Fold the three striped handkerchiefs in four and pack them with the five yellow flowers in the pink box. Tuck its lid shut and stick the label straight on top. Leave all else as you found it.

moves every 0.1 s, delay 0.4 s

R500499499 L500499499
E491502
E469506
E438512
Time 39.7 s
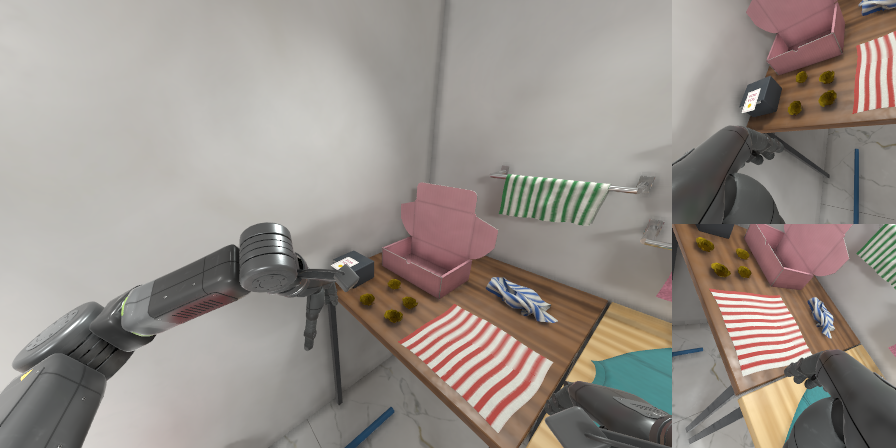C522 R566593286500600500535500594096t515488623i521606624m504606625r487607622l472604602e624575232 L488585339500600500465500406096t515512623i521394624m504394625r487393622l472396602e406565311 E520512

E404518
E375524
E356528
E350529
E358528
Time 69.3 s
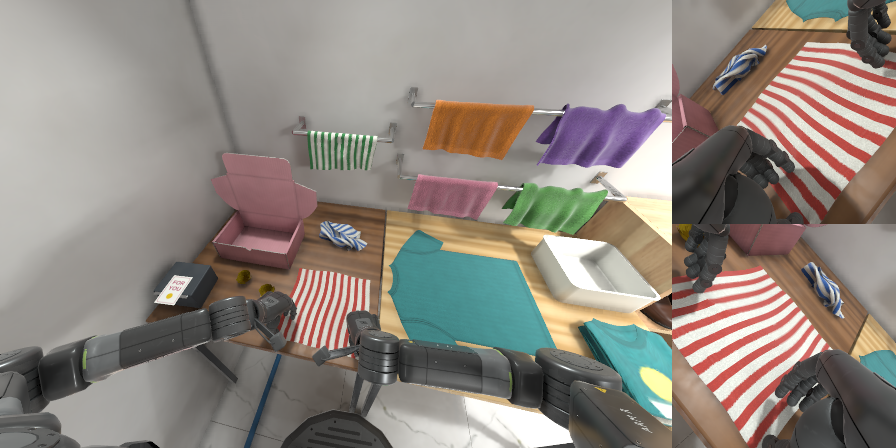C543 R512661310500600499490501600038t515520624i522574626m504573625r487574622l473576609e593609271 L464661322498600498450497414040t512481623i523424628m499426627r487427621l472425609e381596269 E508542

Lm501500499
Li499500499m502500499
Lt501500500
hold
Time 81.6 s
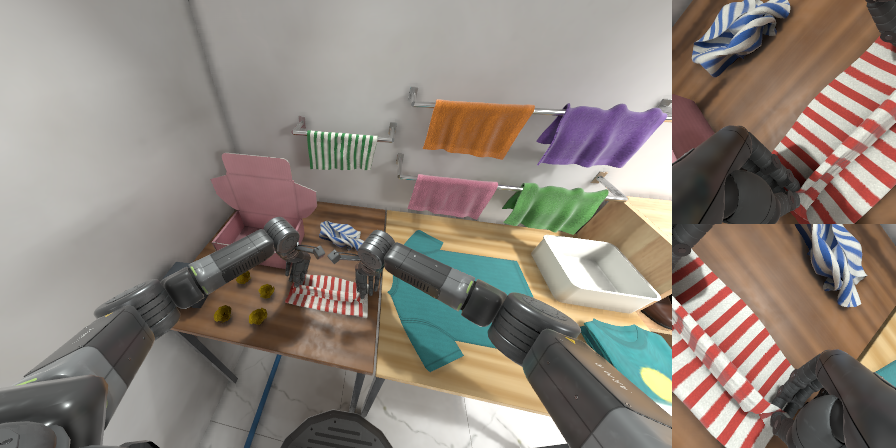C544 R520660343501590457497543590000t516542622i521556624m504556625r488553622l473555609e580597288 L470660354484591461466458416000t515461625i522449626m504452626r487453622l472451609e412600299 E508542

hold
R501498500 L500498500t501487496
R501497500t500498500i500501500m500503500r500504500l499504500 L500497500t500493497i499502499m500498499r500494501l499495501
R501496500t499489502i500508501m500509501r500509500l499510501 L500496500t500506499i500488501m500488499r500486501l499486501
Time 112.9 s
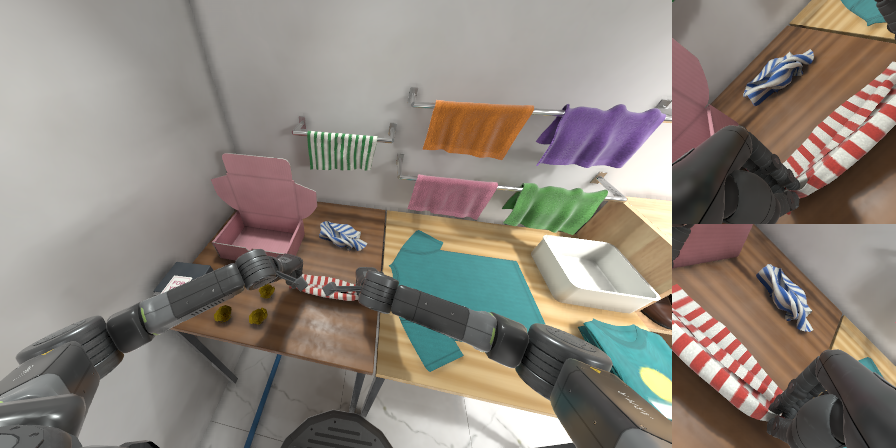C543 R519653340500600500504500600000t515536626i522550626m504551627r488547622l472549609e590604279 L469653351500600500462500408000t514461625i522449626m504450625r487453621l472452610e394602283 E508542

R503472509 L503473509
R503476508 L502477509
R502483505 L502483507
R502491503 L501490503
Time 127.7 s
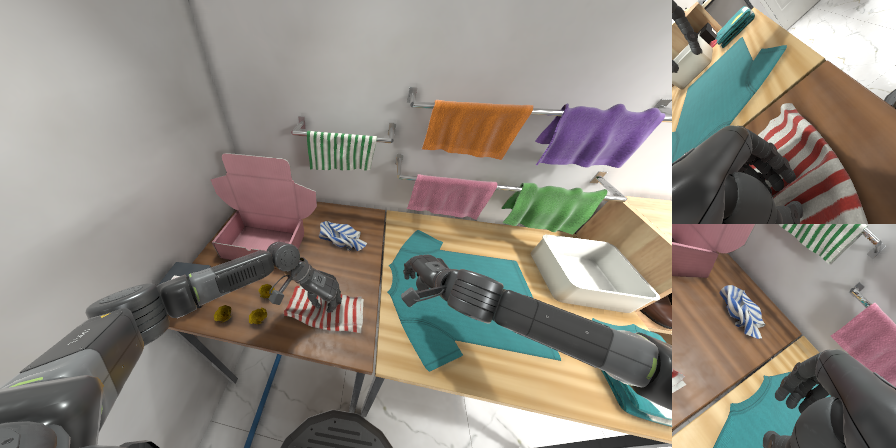C543 R550632334497598517487483598032t515523625i521570625m504570625r487571621l473572609e622586259 L491664336501600500402500521017t515470625i521438626m504438626r488440622l472433610e409600298 E508542

Lt500494500i500508498m500506500r500505499l500506500
Lt500494499m500506499l500506499
L498504499t501492498m500503499l500507499
Lt501487496i499508497m501503498
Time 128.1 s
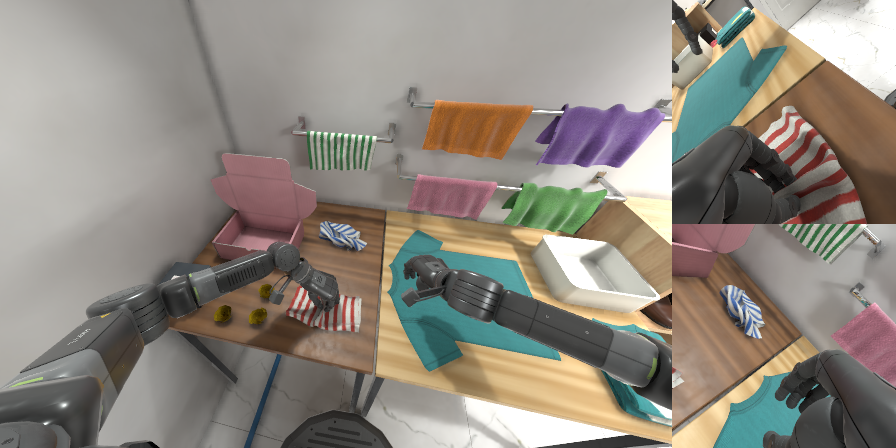C543 R550632334497598517487483598032t515523625i521570625m504570625r487571621l473572609e622586259 L491664336501600500402501521003t515464625i521446626m504445626r488448622l472441610e408600298 E508542

Lt501484495i498510497m501504498
hold
L498503499
hold
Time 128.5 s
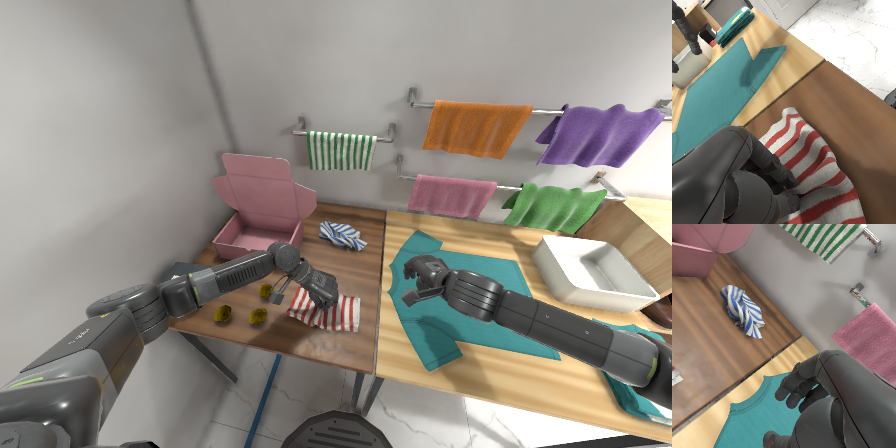C543 R550632334497598517487483598032t515523625i521570625m504570625r487571621l473572609e622586259 L491664336500600501402500521000t515464626i522449626m503449626r488453621l472449609e409600298 E508542

hold
hold
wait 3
L499498499
L498495499
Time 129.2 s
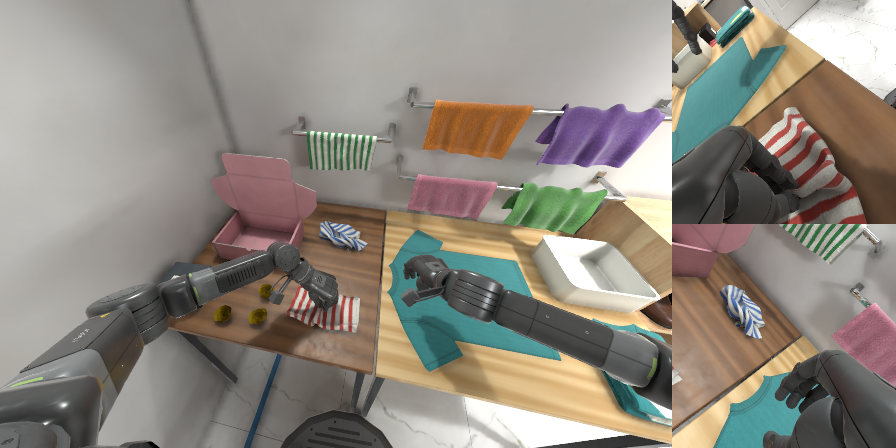C543 R550632334497598517487483598032t515523625i521570625m504570625r487571621l473572609e622586259 L491664336500600501402500521000t514463626i521450626m504449626r488453621l472451609e408600298 E508542

L499489499
L499484499
L499479499
L499478499
L499478500
L500480500
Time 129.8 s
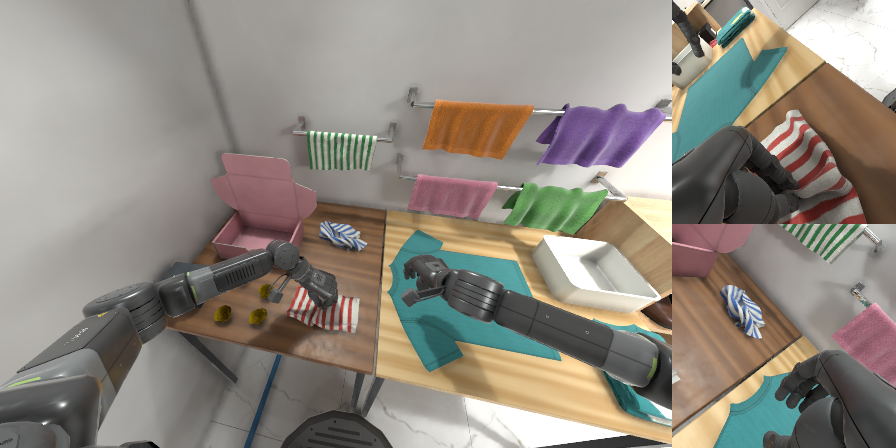C543 R550632334497598517487483598032t515523625i521570625m504570625r487571621l473572609e622586259 L491661335500600500402500521000t514463626i521450626m504449626r488453621l472451609e408599298 E508542

L500484499
L500488499
L499493499
hold
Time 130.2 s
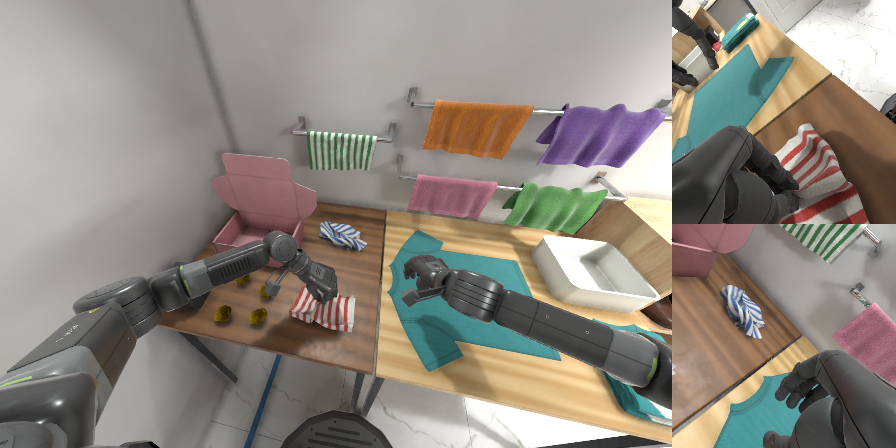C543 R550632334497598517487483598032t515523625i521570625m504570625r487571621l473572609e622586259 L490653335500600500402500521000t514463626i521450626m504449626r488453621l472451609e406596299 E508542

hold
hold
L500495499
L500489499
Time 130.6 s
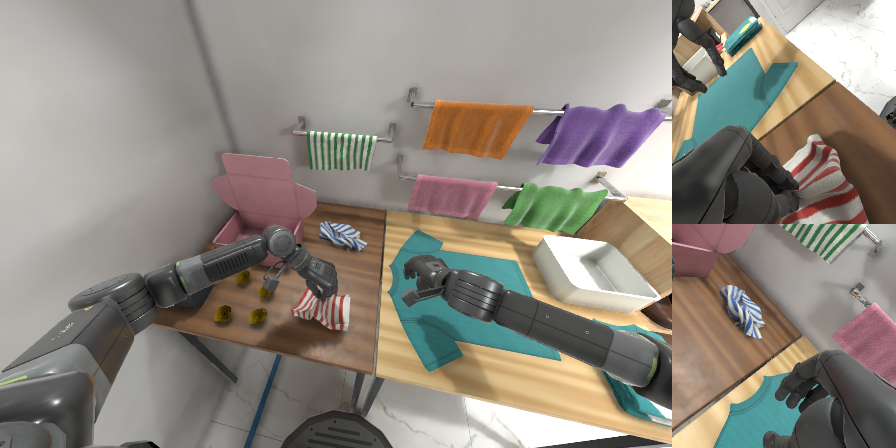C543 R550632334497598517487483598032t515523625i521570625m504570625r487571621l473572609e622586259 L491649336500600500402500521000t514463626i521450626m504449626r488453621l472451609e405594299 E508542

L500481499
L500476499
L500472499
L500471500
L500472499
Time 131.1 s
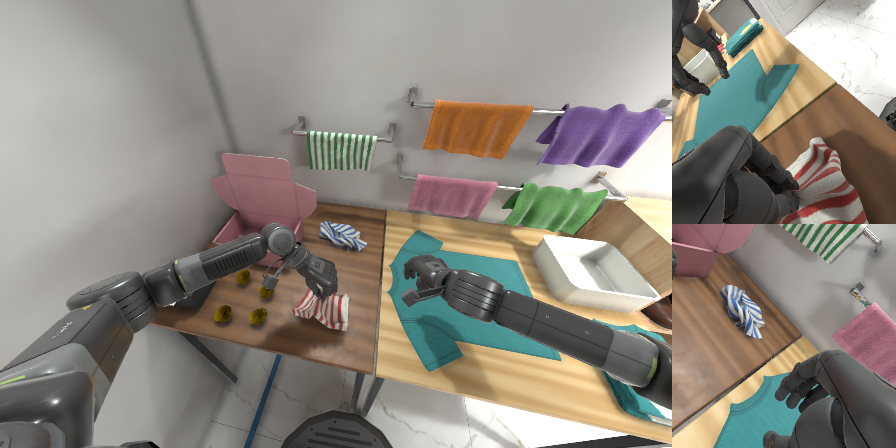C543 R550632334497598517487483598032t515523625i521570625m504570625r487571621l473572609e622586259 L490647335500600500402500522000t514463626i521450626m504449626r488453621l472451609e405594300 E508542

L500474499
L500478499e498489505
L500483500
L500491499
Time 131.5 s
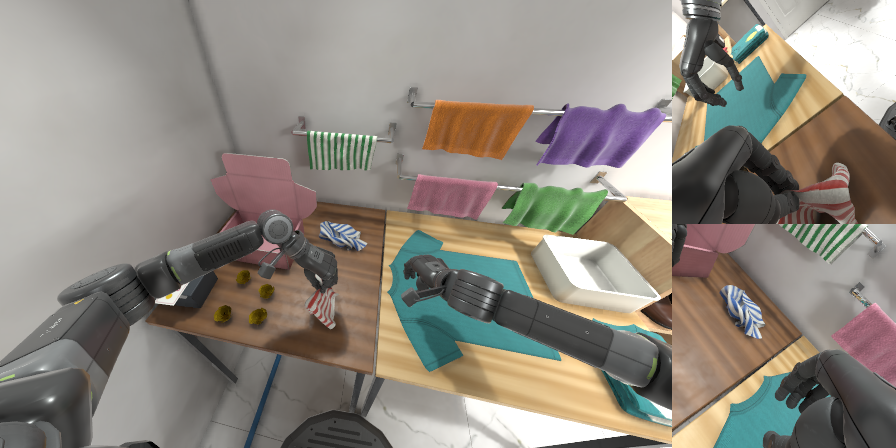C543 R550632334497598517487483598032t515523625i521570625m504570625r487571621l473572609e622586259 L491636336500600501402500521000t514463626i521450626m504449626r488453621l472451609e404590301 E508542

hold
hold
hold
hold
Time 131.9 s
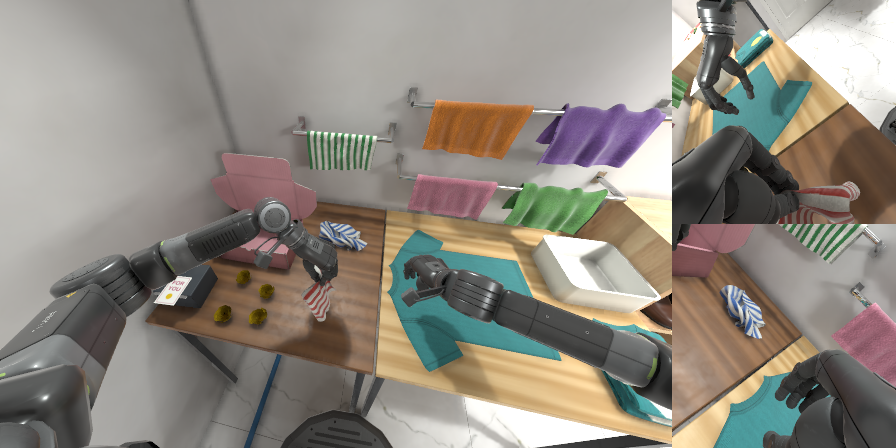C543 R550632334497598517487483598032t515523625i521570625m504570625r487571621l473572609e622586259 L491629336500600501402500521000t514463626i521450626m504449626r488453621l472451609e403586303 E508542

hold
hold
hold
hold
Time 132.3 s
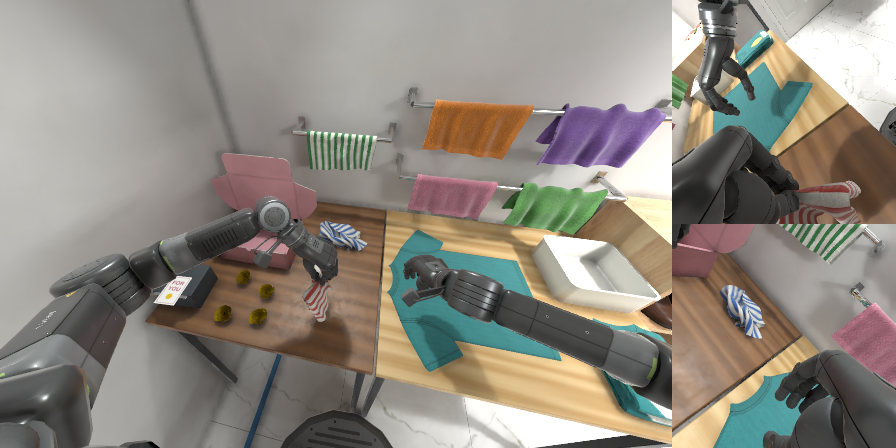C543 R550632334497598517487483598032t515523625i521570625m504570625r487571621l473572609e622586259 L491629335500600500402500521000t514463626i521450626m504449626r488453621l472451609e403586303 E508542

hold
hold
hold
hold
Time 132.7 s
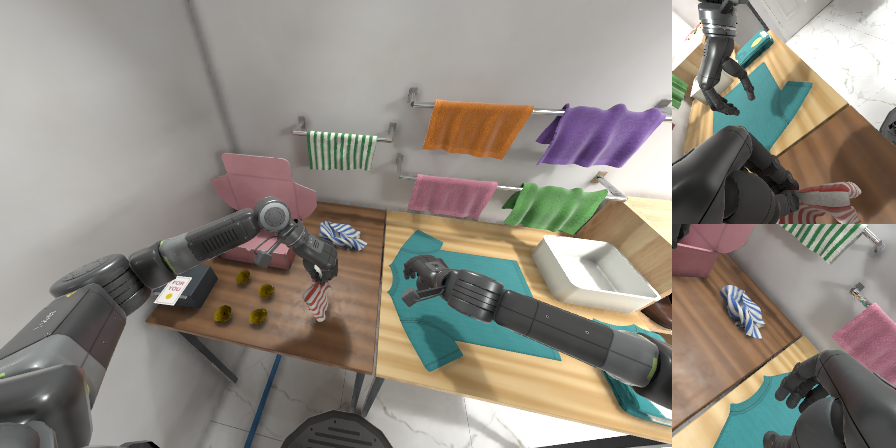C543 R550632334497598517487483598032t515523625i521570625m504570625r487571621l473572609e622586259 L491629335500600500402500522000t514463626i521450626m504449626r488453621l472451609e403586303 E508542

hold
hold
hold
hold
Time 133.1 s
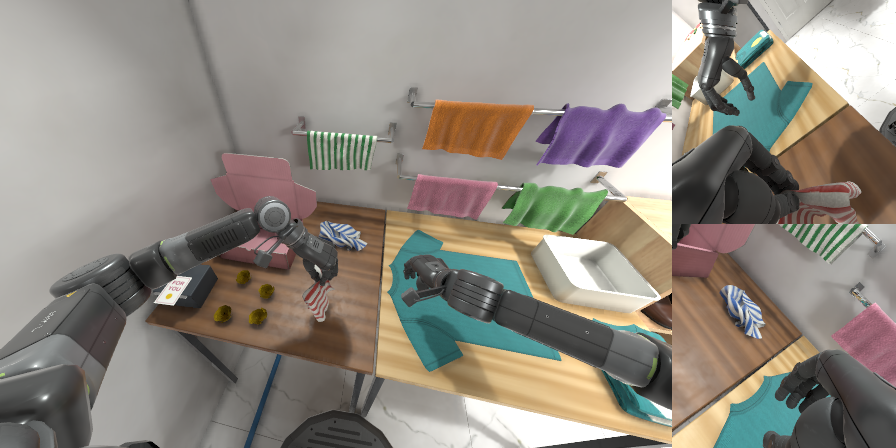C543 R550632334497598517487483598032t515523625i521570625m504570625r487571621l473572609e622586259 L491629335500600500402500522000t514463626i521450626m504449626r488453621l472451609e403586303 E508542

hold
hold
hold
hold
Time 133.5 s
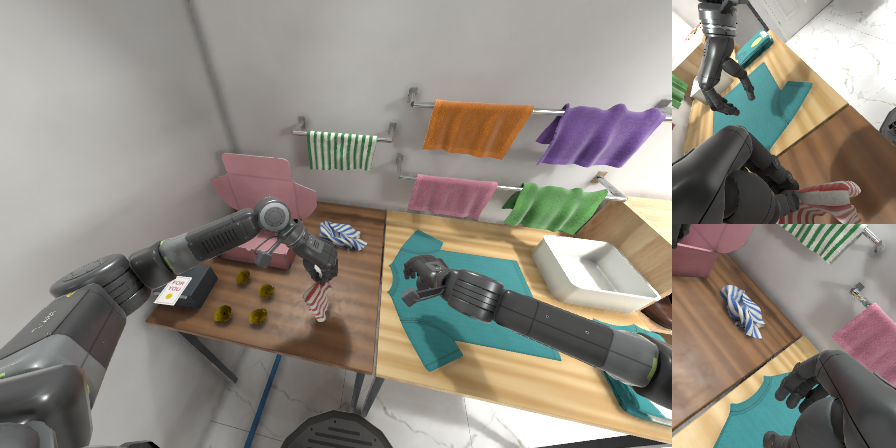C543 R550632334497598517487483598032t515523625i521570625m504570625r487571621l473572609e622586259 L491629335500600500402500522000t514463626i521450626m504449626r488453621l472451609e403586303 E508542

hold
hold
L497497500501497500500
L494494500501494500500
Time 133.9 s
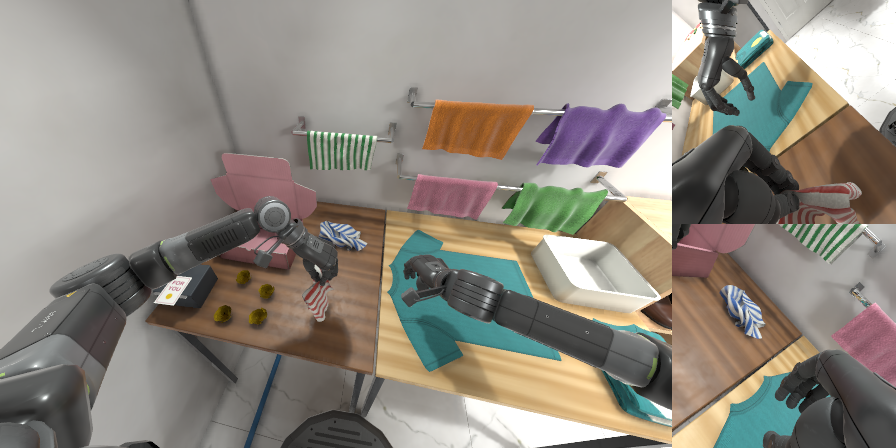C543 R550632334497598517487483598032t515523625i521570625m504570625r487571621l473572609e622586259 L491629335500600500402500522000t514463626i521450626m504449626r488453621l472451609e403586303 E508542

L491491501500490499500
L488489502500487499500
L486488502500485499500
L485487502500484499500
L484488503500483498500
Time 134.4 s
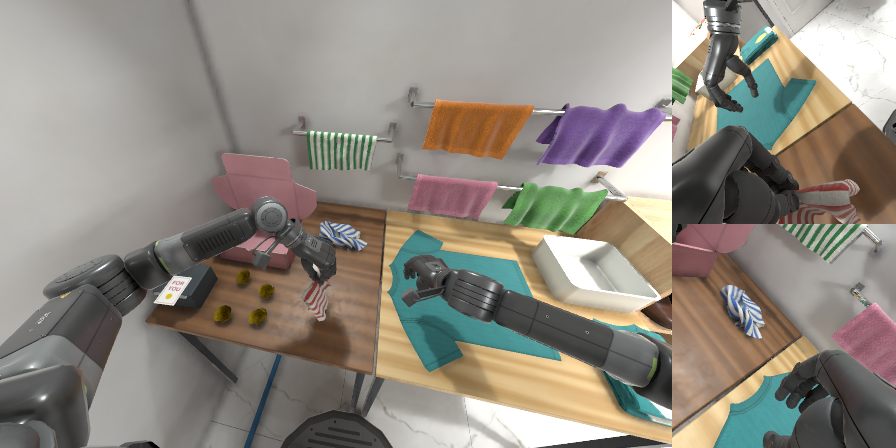C543 R550632334497598517487483598032t515523625i521570625m504570625r487571621l473572609e622586259 L489627336500600501401500516000t514463626i521450626m504449626r488453621l472451609e401586302 E508542

L483488504500483498500
L482490504500483499500
L483490504501484499500
L482491504501484499500
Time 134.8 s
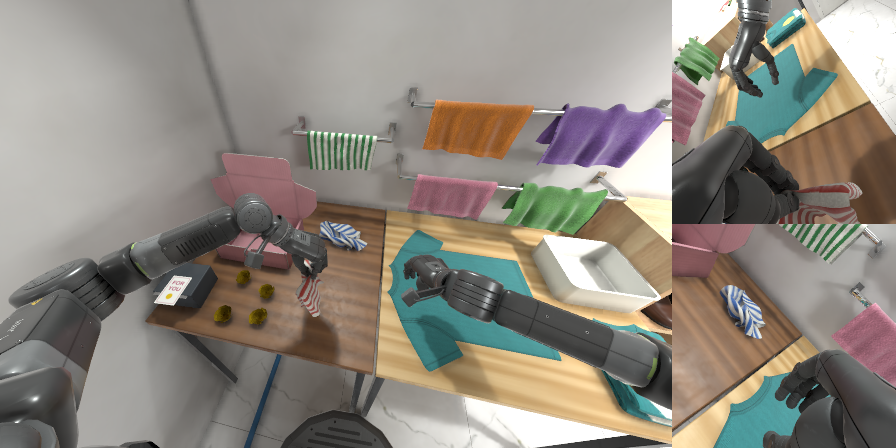C543 R550632334497598517487483598032t515523625i521570625m504570625r487571621l473572609e622586259 L484623337501600501400501496000t514463626i521450626m504449626r488453621l472451609e395583298 E508542

L481492505500483499500
L480494505500483499500
L481495505500483499500
L480497505500484499500
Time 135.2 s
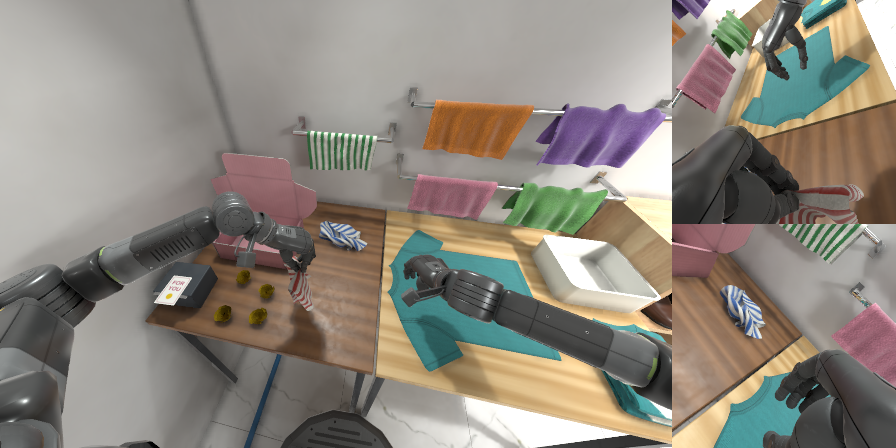C543 R550632334497598517487483598032t515523625i521570625m504570625r487571621l473572609e622586259 L477619339503600502404503473000t514463626i521450626m504449626r488453621l472451609e388581293 E508542

L480498506500484499500
L479499508501483500500
L479499509501483500500
L479499511501483500500
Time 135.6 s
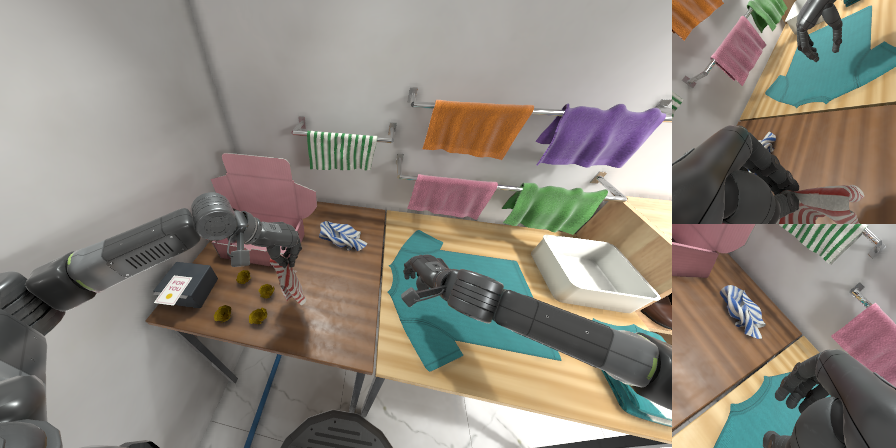C543 R550632334497598517487483598032t515523625i521570625m504570625r487571621l473572609e622586259 L470617341504600502413505452000t513463625i521450626m504449626r488453621l472451609e382578288 E508542

L478499513501483500500
L478500514501484500500
L477500516501483500500
L477499518501483500500
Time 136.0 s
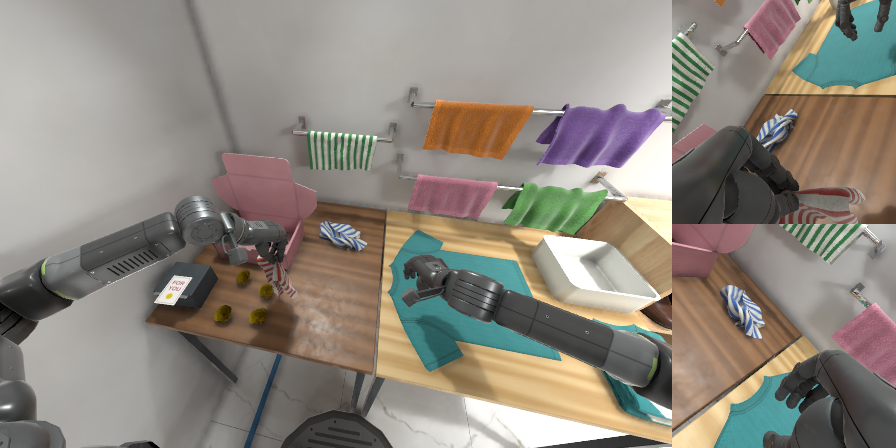C543 R550632334497598517487483598032t515523625i521570625m504570625r487571621l473572609e622586259 L461617345504600504426506433000t513463625i521450626m504449626r488453621l472451609e378575283 E508542

L476499518501483500500e497495497
L476499519501484500500
L475499520501484500500
L476500521501484500500
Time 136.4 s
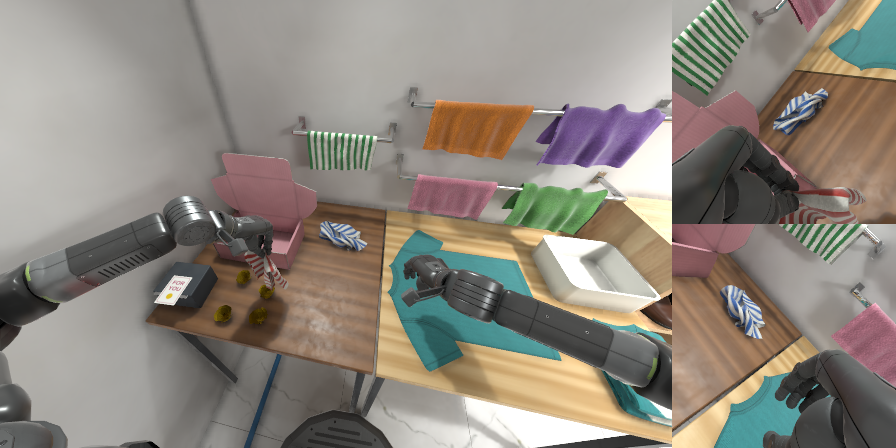C543 R550632334498598517487483598032t515523625i521570625m504570625r487571621l473572609e622586259 L453617351503600506443507418000t513463625i521450626m504449626r488453621l472451609e376574280 E508542

L478500519501485499500
L482500516500488500500
L486499512500491500500
L493499506501495500500
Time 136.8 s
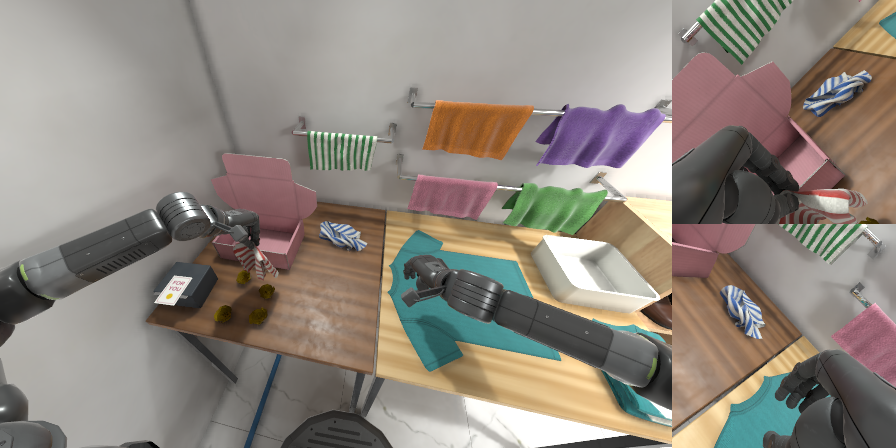C543 R550632334498598517487483598032t515523625i521570625m504570625r487571621l473572609e622586259 L443618359502600507463508407000t513463625i521450626m504449626r488453621l472451609e375573279 E508542

hold
hold
hold
hold
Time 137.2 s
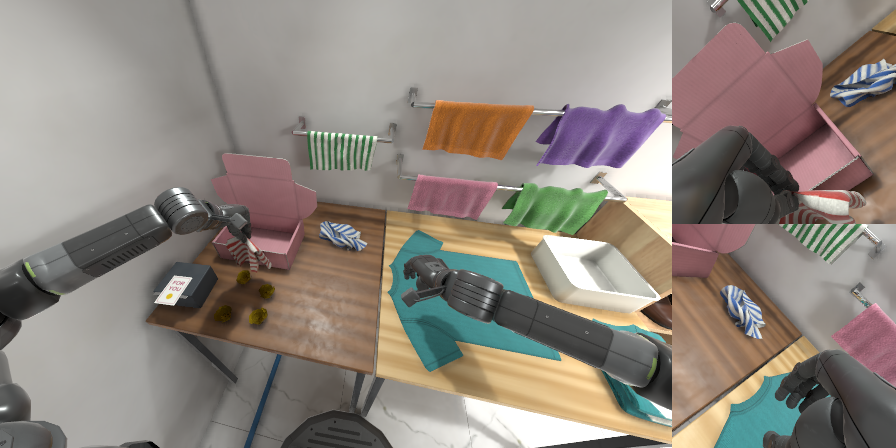C543 R550632334498598517487483598032t515523625i521570625m504570625r487571621l473572609e622586259 L436618366502600508478508403000t513463625i521450625m504449626r488453621l472451609e376574280 E508542

hold
hold
hold
hold
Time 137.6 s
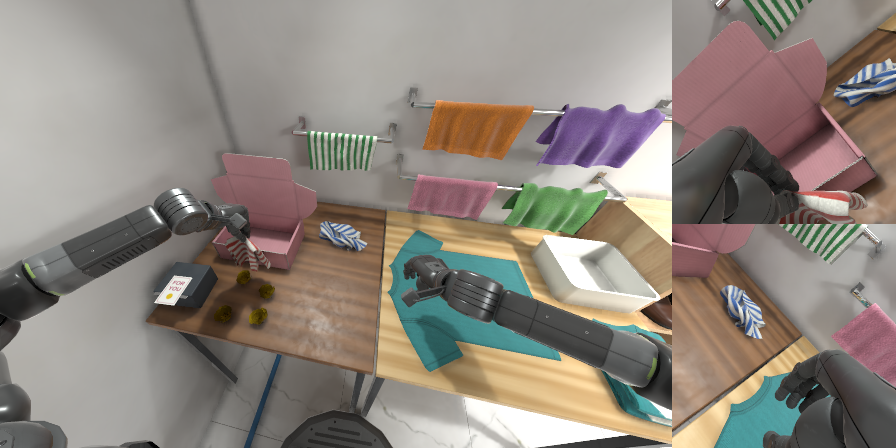C543 R550632334498598517487483598032t515523625i521570625m504570625r487571621l473572609e622586259 L436618366502600509479509403000t513463625i521450625m504449626r488453621l472451609e376574280 E508542

hold
hold
hold
hold
